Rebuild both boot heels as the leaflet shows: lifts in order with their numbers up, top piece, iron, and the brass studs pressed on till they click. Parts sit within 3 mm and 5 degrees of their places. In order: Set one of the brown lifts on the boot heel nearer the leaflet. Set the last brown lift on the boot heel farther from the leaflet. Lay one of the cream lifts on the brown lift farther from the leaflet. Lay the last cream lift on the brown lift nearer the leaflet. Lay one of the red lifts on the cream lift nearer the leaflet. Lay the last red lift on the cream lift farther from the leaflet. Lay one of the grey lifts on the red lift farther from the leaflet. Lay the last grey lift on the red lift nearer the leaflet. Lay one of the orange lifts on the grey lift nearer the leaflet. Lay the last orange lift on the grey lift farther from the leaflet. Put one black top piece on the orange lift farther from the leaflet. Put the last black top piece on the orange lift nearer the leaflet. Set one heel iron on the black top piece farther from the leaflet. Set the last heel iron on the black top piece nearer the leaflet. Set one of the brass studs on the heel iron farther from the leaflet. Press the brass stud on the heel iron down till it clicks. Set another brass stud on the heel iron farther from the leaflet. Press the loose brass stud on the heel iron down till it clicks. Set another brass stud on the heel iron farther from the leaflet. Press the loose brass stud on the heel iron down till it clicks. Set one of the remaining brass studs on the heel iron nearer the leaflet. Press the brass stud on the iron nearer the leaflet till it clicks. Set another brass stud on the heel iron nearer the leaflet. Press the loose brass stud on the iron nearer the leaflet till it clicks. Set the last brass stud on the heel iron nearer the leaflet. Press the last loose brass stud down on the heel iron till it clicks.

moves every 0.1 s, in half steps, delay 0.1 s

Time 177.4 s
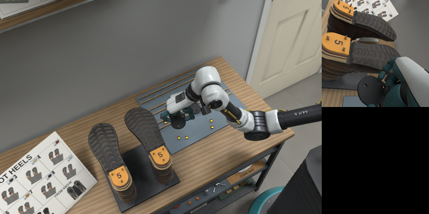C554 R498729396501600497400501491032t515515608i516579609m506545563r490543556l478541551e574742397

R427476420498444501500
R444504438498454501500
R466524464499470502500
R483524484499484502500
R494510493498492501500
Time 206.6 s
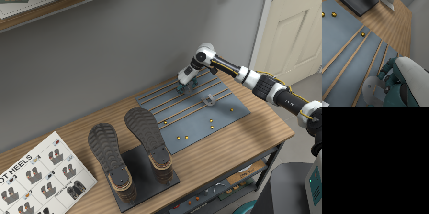C554 R512783479499600500412500452034t514514611i516579611m507545563r490543556l478541551e593741442

R503442495e485448491
R501448496e485448491
R501452498e487450491
R503456497e487452491
R503456497e487450491
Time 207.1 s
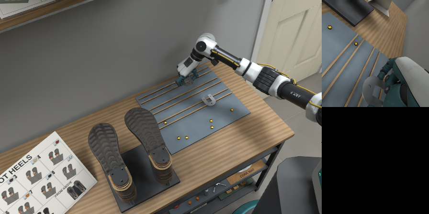C554 R512769479499600500412500452034t514514611i516579611m507545563r490543556l478541551e591727440

R503454497e487448491
R503458497t502514498e487448491
R503472495e487458491
hold
R503496495499500498500
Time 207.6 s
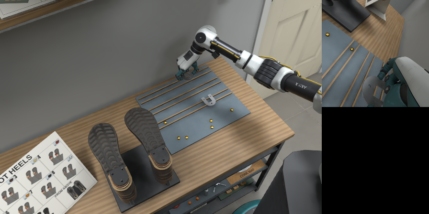C554 R512759479499600500412500452034t515514611i516579611m507545563r490543556l478541551e589715438

R503498497
hold
hold
hold
R493478475
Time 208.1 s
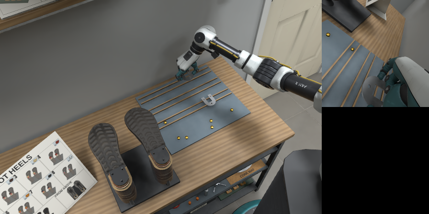C554 R512760479500600500412500452034t515514611i516579611m507545563r490543556l478541551e588715438

R483464451
R476452424
R476444407501500502500
R474440395
R476442393
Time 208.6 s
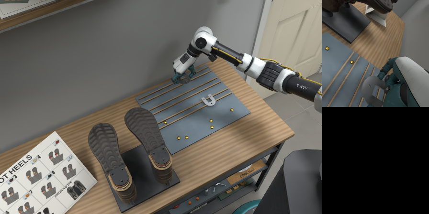C554 R507752466500600500412500452034t515514611i516579611m507545563r490543556l478541551e592719437

R475444389500502500500
R477446390
R477446388
R477448390
R477452388
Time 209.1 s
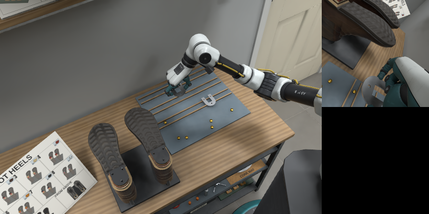C554 R500738438500600501412500453034t515514611i516579611m507545563r490543556l478541551e588726430

R476454386
R476456384
R476460384
R476466384
R473472383502500499500
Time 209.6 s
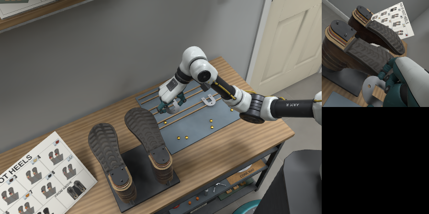C554 R494727408500600501412500453034t515514611i516579611m507545563r490543556l478541551e571732407

R470486386
R469502399500502500500
R475516428
R482522455
R491516480502500501500
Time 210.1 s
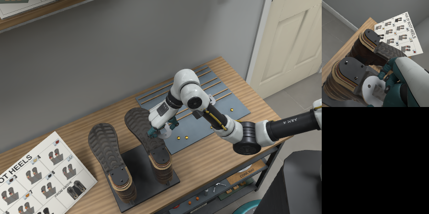C554 R486726382500600501411500454034t515514611i516579611m507545563r490543556l478541551e560732377

R496508491
hold
hold
hold
hold
R502500475
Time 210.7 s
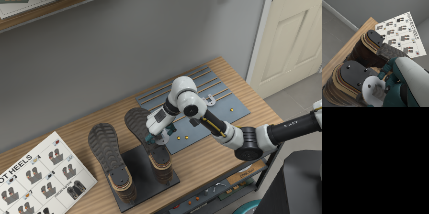C554 R484729380499600502411500454034t515514611i516579611m507545563r490543556l478541551e560733374

R502504452
R501506440
R501506442500498500500
R500510454
R501514471
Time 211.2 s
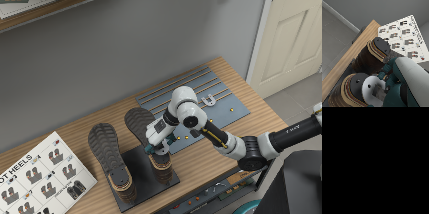C554 R484731369499600502411500454034t515514611i516579611m507545563r490543556l478541551e561733363

R501516487
R501516496
R501516498
R501514498
hold
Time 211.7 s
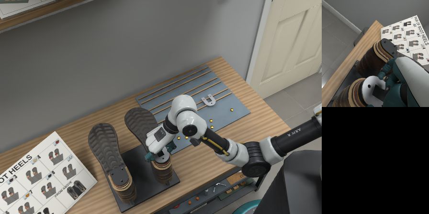C554 R484736366500600501412500453034t515514611i516579611m507545563r490543556l478541551e563735359

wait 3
R501498498
hold
R501498498
hold
hold
R501496498t501507500i501493499
Rt500501500i500500501
